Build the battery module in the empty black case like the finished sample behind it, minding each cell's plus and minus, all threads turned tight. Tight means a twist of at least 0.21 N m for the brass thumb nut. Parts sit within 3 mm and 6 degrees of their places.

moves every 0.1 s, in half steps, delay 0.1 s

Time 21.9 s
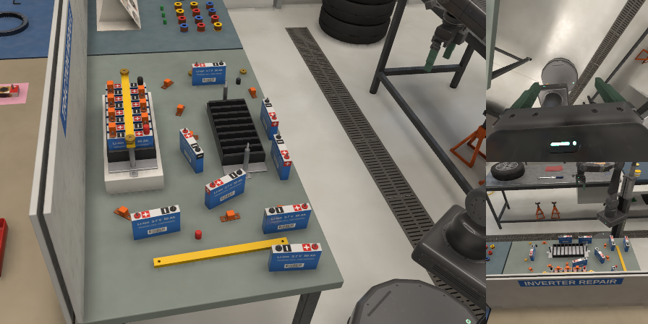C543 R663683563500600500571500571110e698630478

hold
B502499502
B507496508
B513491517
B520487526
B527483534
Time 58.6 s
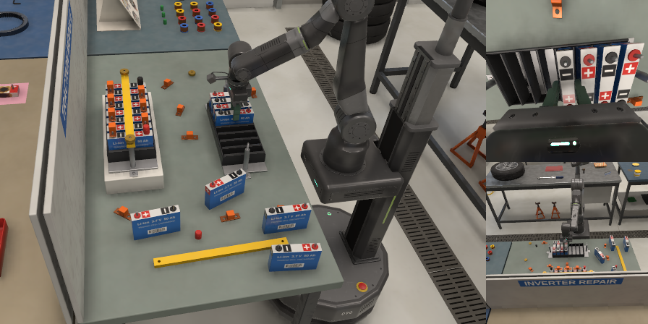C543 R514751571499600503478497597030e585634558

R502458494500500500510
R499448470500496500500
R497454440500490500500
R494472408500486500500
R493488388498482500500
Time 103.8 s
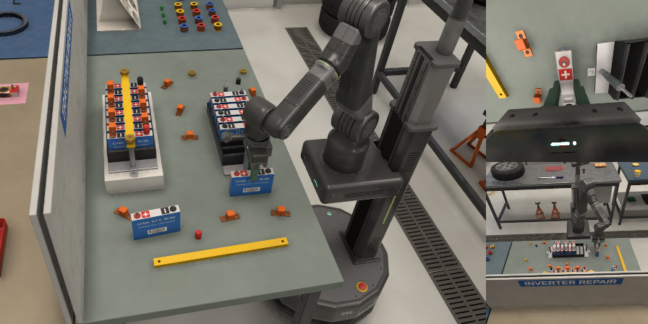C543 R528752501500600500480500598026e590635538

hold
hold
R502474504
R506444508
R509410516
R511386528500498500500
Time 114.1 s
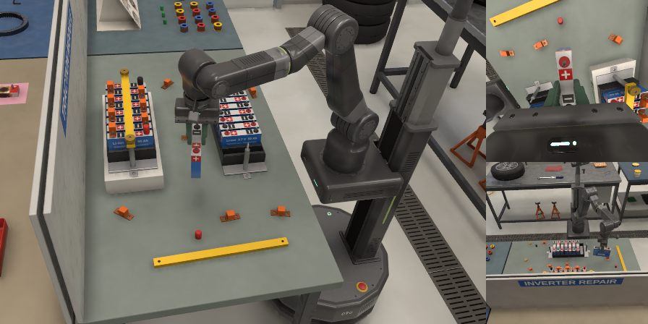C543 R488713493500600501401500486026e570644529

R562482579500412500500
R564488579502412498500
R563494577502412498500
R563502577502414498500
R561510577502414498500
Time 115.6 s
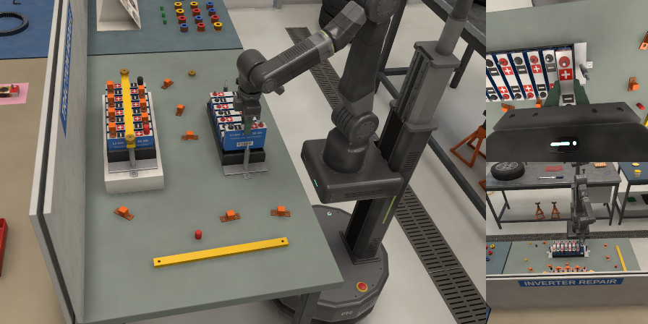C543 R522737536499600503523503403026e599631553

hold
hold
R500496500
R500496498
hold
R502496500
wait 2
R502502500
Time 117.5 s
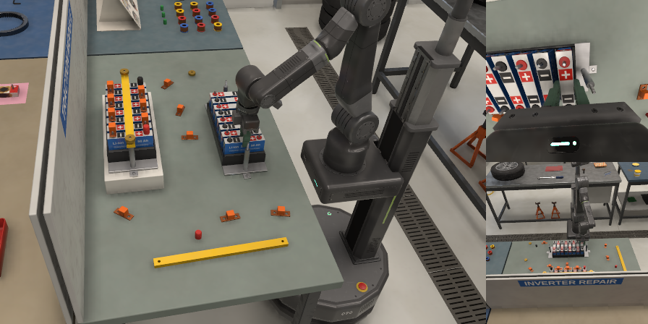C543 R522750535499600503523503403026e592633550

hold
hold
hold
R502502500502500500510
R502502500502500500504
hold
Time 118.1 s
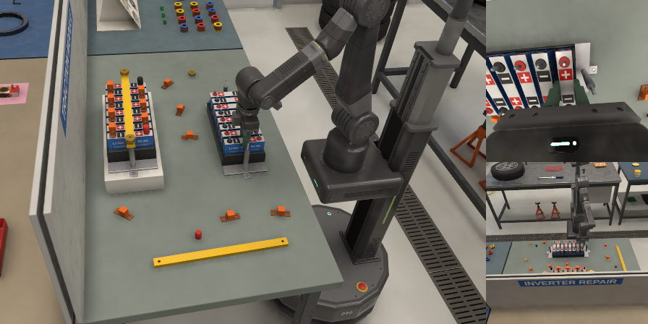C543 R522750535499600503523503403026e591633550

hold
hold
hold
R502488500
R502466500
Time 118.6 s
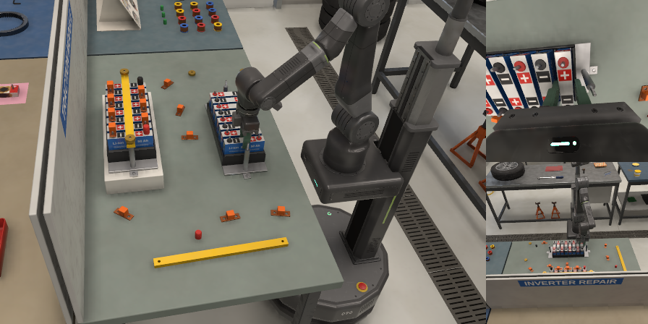C543 R522751536500600504523504403030e591633549

R504442494
R507424486498502500500
R518428463498504500504
R535450434500508500500
R546484412500512500500
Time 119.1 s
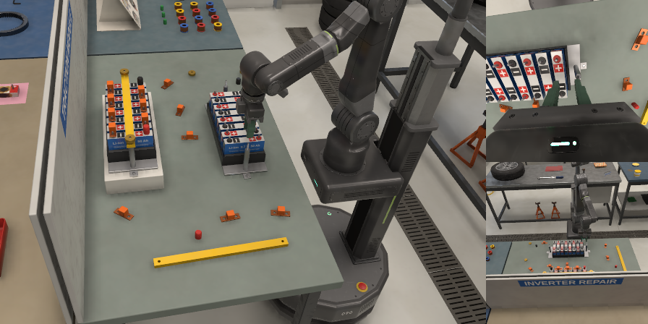C543 R525734529499600503521503402030e601631553

R550514406498514498500
R548536408496514498500
R548548410496512500500
R548552412498512500500
R546554412498512500500
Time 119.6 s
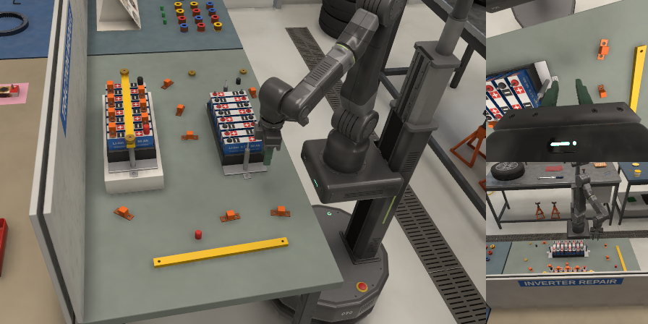C543 R538741504499600502509502400034e602631549

R544556414496512500500
R544558416496512498500
R539556430498510498500
R526554451498508500500
R515538475
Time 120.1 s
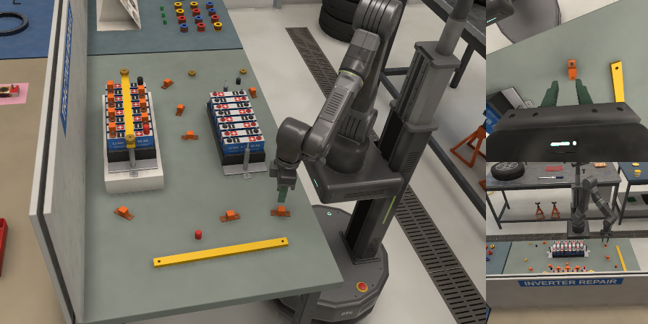C543 R549756483500600501498501400034e597635534

R506518492
hold
hold
hold
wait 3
R498498504
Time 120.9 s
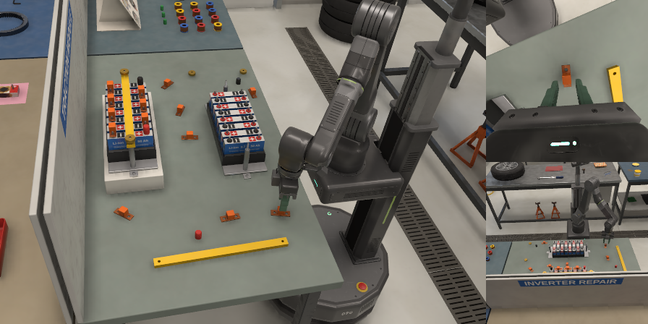C543 R551760481500600500497500400034e596636529

hold
R500500502
hold
R502502502
R502518502
R500534500500502500500
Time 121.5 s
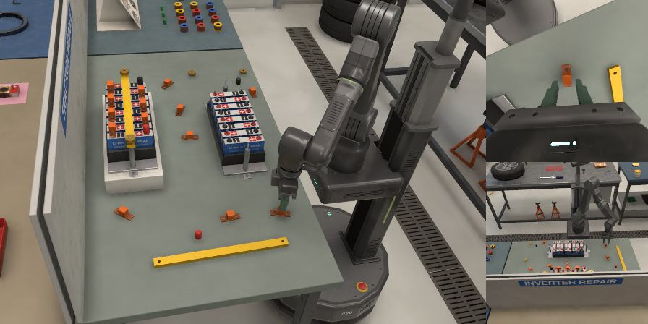C543 R550760481500600500497500400034e596636529

R500542500
R500538502
R500522504
R500506502
hold
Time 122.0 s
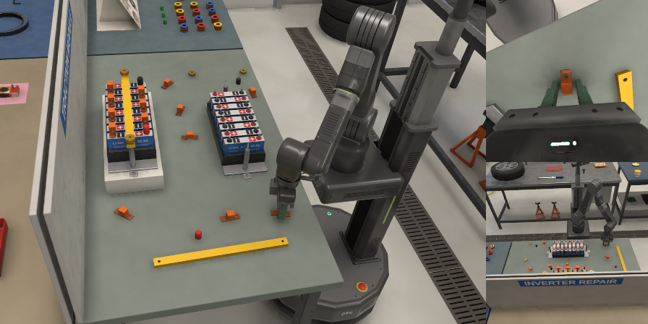C543 R550769481500600500496500400034e592639523

R500498502500500500466
R500500502
hold
hold
hold
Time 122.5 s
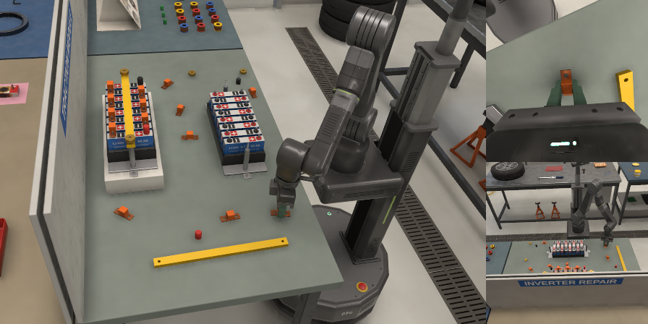C543 R550769481500600500496500400019e592639522

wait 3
R500474502
R498444506500502500500
R489418519500512500500
R476406537500522500500
R461410558500536500500
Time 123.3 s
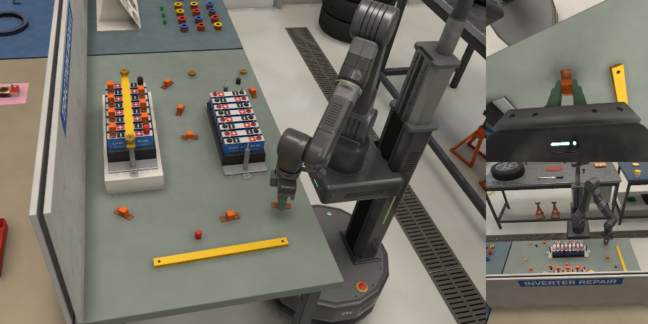C543 R549759482500600500493500400019e596636530

R449424574500548500500
R440440585500554500500
R434454591500558500500
R430466595502562500500
R430474599502564500500
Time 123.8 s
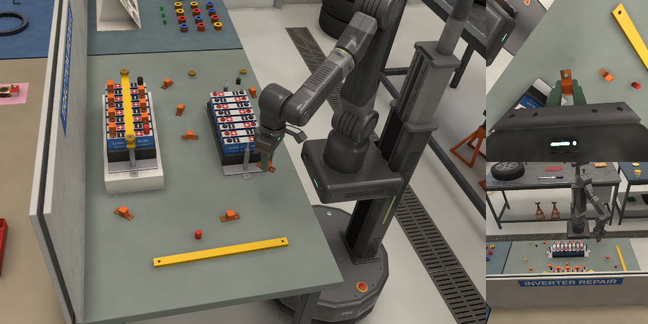C543 R535739502500600499450499413019e600632547

R430478599502564500500
R428480599502564502500
R428492597502564502500
R434506591502560500500
R453524566502542500500
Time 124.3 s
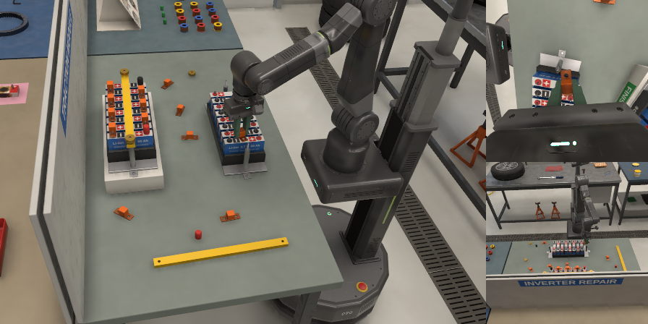C543 R516734528500600499410500457019e595632551

R476538535502522500500
R491528512500510502500
R498510504
hold
hold
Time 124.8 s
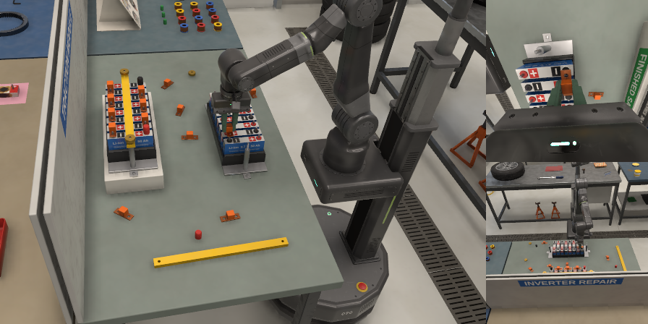C543 R509740538500600500403500477019e587634550

hold
hold
R502500498
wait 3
R504504500
R504510500500498498500
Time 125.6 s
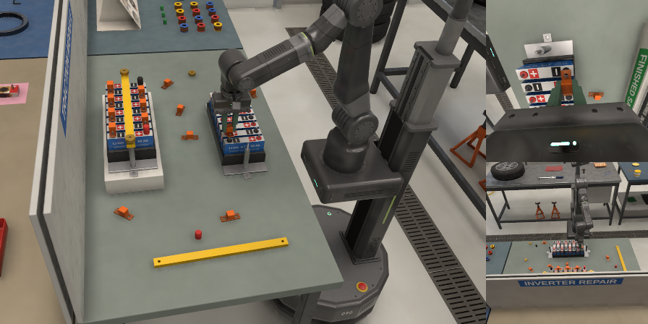C543 R509740538500600500403500477019e587634550

R502514500
R500516500
R500518500
R502518500
R502512500
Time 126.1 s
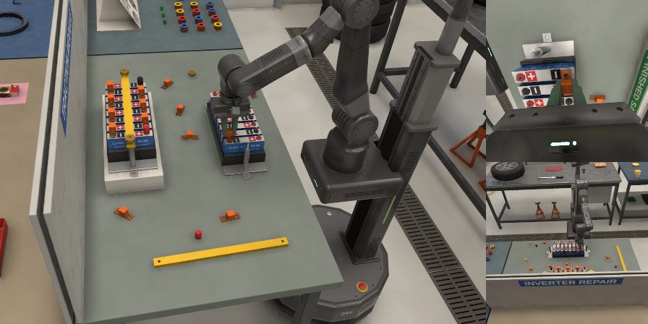C543 R509744537501600500403501476019e585634549

hold
hold
R502502500500500500510
R502502500500500500508
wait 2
R500498500
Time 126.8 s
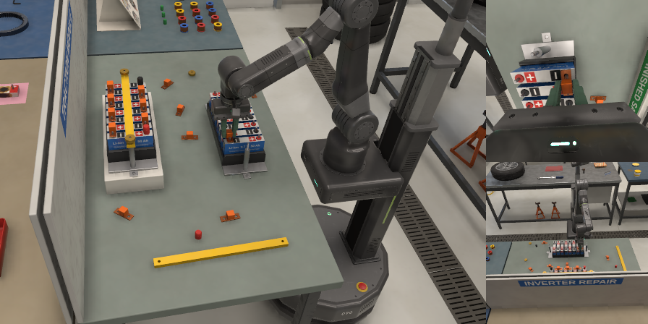C543 R509745537500600500403500476028e584634549

R500476502
R498458506500502500507
R479462531500506500500
R457478562500512500500
R442498583500516500500
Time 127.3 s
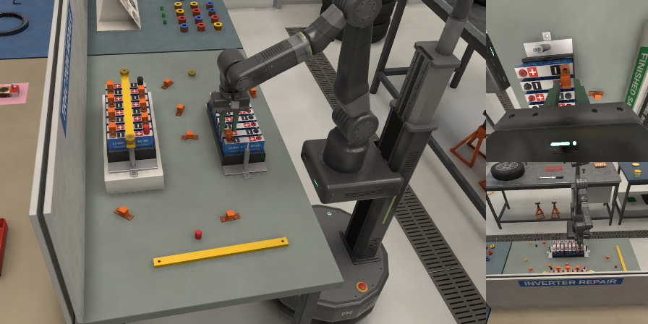C543 R507739540500600500402500478027e586634551

R436514591500518500500
R432522595500520502500
R432524595502520502500
R432524595502520502500
R432524595502518500500
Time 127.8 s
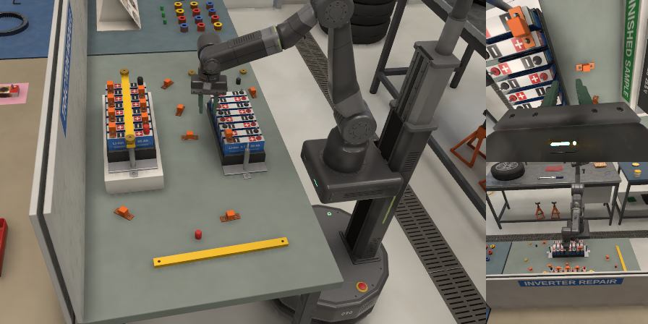C543 R489742564500600500400500495034e570639556

R434524595500518500500
R436526593500520502500
R438534589502518502500
R443544579502516502500
R462550552500512502500
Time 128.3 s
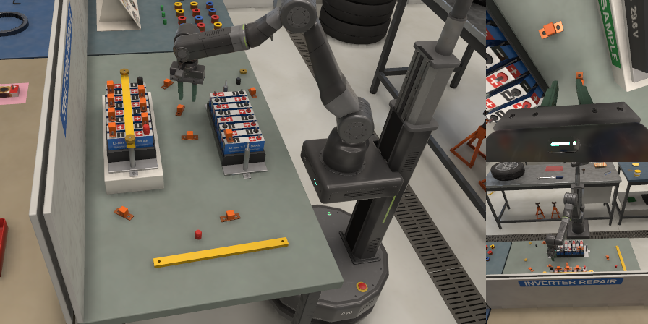C543 R470750590501600500401501513034e550651566

R483546525
R496526506
R502508500502500500500
hold
hold
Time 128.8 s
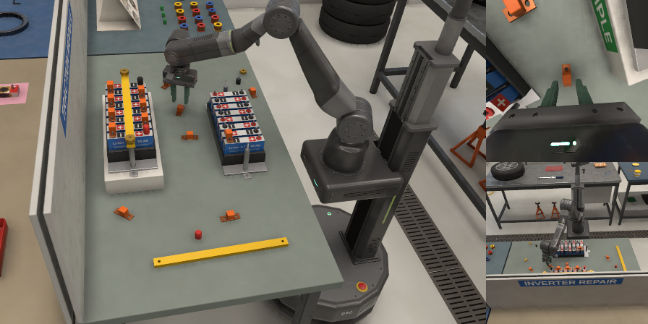C543 R465760598500600500402500518034e542657570

hold
hold
R502496498
hold
R502496498
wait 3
